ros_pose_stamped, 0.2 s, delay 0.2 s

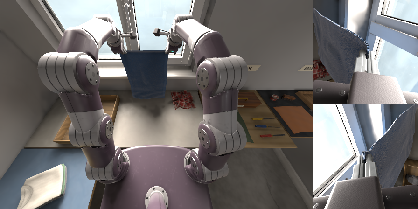R 627 -64 1317, 62 15 -77, -78 5 -62, 5. L 628 195 1317, 65 0 -76, 76 -1 65, 4. Base. Head 0 55. Camera 16 0 1641, 57 0 -82, 0 -100 0
right_pose: {position: {x: 0.6271, y: -0.0641, z: 1.3171}, orientation: {x: -0.666, y: 0.664, z: -0.177, w: 0.290}}
right_gripper: {position: 0.0048}
left_pose: {position: {x: 0.6275, y: 0.1951, z: 1.3173}, orientation: {x: 0.668, y: 0.660, z: 0.243, w: 0.243}}
left_gripper: {position: 0.0038}
base: {forward: 0.0000, left: 0.0000, turn_left: 0.000}
head: {pan: 0.000, tilt: 0.958}

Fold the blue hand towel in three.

right_pose: {position: {x: 0.6270, y: -0.0682, z: 1.3160}, orientation: {x: -0.665, y: 0.666, z: -0.181, w: 0.285}}
right_gripper: {position: 0.0069}
left_pose: {position: {x: 0.6279, y: 0.2004, z: 1.3157}, orientation: {x: 0.666, y: 0.662, z: 0.249, w: 0.237}}
left_gripper: {position: 0.0002}
base: {forward: 0.0001, left: 0.0000, turn_left: 0.000}
